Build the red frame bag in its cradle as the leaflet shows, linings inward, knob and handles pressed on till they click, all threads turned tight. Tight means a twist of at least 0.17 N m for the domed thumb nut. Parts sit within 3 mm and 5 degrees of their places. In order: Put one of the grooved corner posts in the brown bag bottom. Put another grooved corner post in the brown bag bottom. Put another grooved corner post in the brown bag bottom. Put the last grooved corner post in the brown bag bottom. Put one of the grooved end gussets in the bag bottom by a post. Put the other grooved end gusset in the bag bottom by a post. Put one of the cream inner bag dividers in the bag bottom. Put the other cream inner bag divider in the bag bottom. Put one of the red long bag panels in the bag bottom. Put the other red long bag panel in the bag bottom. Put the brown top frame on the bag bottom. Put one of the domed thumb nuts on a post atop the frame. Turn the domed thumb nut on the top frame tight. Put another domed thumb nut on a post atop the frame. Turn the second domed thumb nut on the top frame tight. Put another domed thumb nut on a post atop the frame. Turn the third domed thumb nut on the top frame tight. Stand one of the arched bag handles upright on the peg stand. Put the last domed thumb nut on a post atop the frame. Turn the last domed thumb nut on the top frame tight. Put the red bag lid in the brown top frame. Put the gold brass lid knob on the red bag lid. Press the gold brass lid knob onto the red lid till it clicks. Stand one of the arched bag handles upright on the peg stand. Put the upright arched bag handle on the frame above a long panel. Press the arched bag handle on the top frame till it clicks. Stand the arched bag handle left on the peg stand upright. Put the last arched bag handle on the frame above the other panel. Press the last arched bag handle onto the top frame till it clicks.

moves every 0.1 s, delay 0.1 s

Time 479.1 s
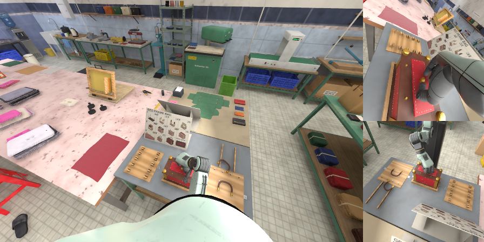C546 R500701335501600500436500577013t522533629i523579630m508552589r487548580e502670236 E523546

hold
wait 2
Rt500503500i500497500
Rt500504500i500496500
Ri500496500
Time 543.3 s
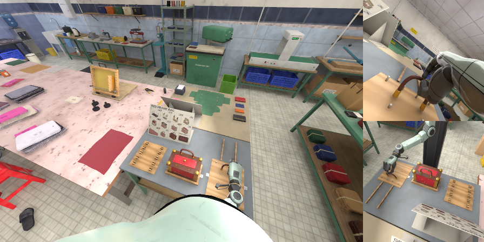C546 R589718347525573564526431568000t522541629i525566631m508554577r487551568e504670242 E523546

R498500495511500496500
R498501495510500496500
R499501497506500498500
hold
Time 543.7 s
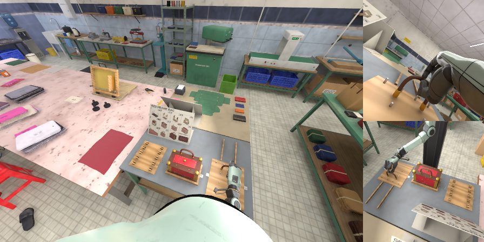C546 R589717345529562573522421557000t522541629i525566631m508554577r487551568e504670242 E523546

hold
R500500500500500500500
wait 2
R500500500
R500501500
R500502500
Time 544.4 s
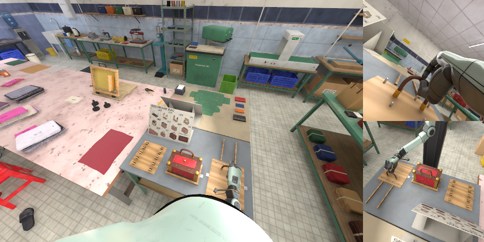C546 R589718345529561573522421557000t522541629i525566631m508554577r487551568e504670243 E523546

hold
hold
hold
R500500500t500502499i500498499r500501500
Rt500500501i500499500r500500501
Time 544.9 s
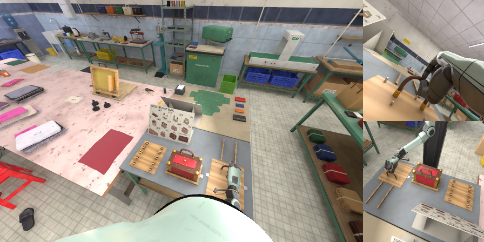C546 R589718345529561573522421557000t522541629i525566631m508554577r487551568e504670243 E523546

Rt500499500i500501500r500499500
Rr500499500
Rt500499499i500501499
Ri500502500
Rt500495500i499505500m500500501
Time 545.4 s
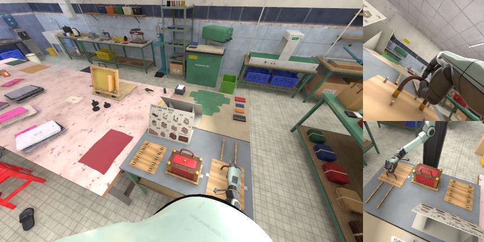C546 R589718345529561573522421557002t522539629i525567631m508554577r487550568e504670243 E523546

Rt501492502i499511500m500499506r500499505
Rt501491502i499511500m500498509r500499506
Rt500496500i499508500m500499509r500499507
Rt500500499m499500507r500499507
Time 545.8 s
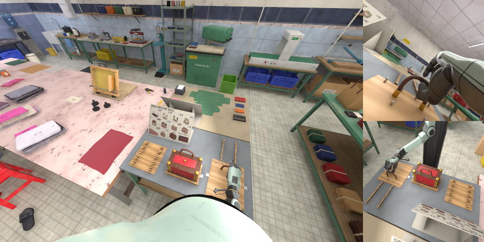C546 R589718345529562573522421557015t523531630i524578631m508552584r487549573e504670243 E523546

Rt500502499r500499506
Rr500500504
Rm500500501
hold
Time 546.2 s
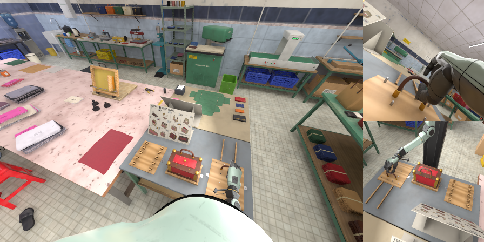C546 R589718345529562573522421557015t522532629i523580631m508552589r487548579e504670243 E523546

hold
R499498497
R497495494
R496493492
R496493491
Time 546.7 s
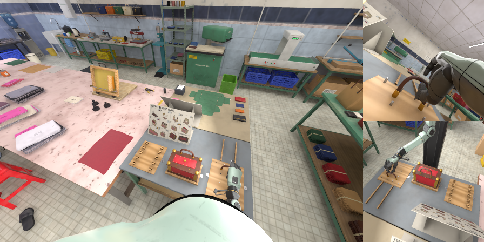C546 R588717343529562573522421557015t522532629i523580631m508552589r487549580e502670241 E523546

R497493492
R498493493
R498491495496499501500
R499488498492499503500
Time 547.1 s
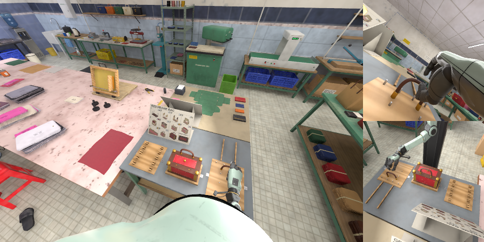C546 R587714340528562573523422558015t522532629i523580631m508552589r487549580e498670239 E523546

R500487499490500504500
R500487500489500504500
R500486501489499503500
R500487502488499504500
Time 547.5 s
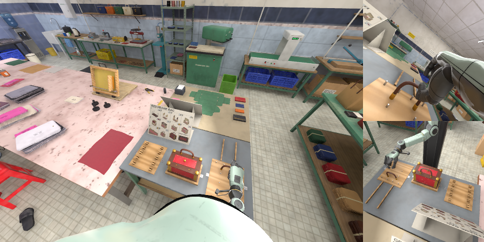C546 R586708339524574562526433570015t522532629i523580631m508552589r487549580e497670238 E523546

R501488502488499504500
R501488503487499505500
R501489504485499505500
R502490506484499505500
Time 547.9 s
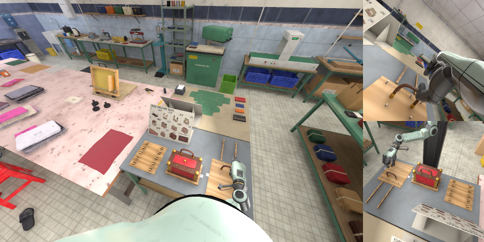C546 R586704340518587547529450582015t522532629i523580631m508552589r487549580e501670241 E523546

R503492507483499506500
R503494507483499506500
R503496507484499506500
R502498507485500505500
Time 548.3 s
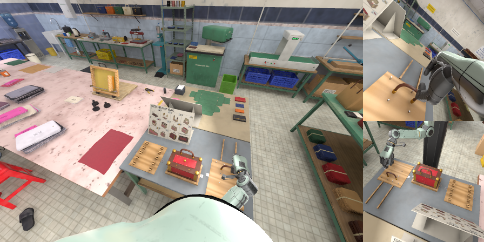C546 R587701342509597524531474592015t522532629i523580631m508552589r487549580e512670249 E523546

R501499507486499504500
R501500506487499504500
R502500505489499504500
R501499503494500503500
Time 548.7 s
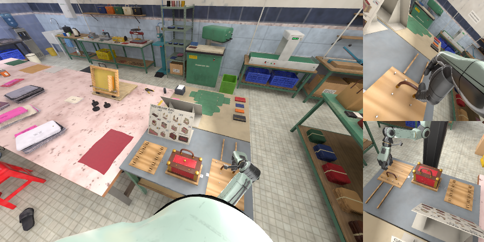C546 R587701344502600504531496595015t522532629i523580631m508552589r487549580e520668257 E523546

R500499501498500501500
hold
hold
Ri500501501m500500501
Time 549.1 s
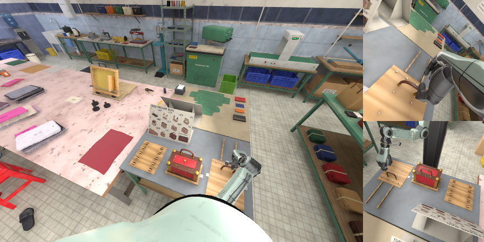C546 R588701344500600500531500595015t522532629i523580631m508552589r487549580e521667258 E523546

Rt500495508i499508510m500501510
Rt500481518i499522518m499508532
Rt499467519i503537517m499539554
Rt500462511i508535508m500567549
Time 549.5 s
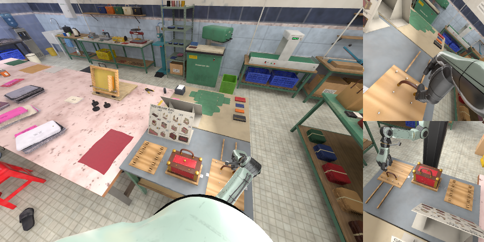C546 R587701344500600500531500595035t523521642i522596646m506554610r487549580e521667258 E523546

Rt499474502i504519501m502565528
Rt498488498i505507498m501539506
Rt498495498m501515499
Rt498497499
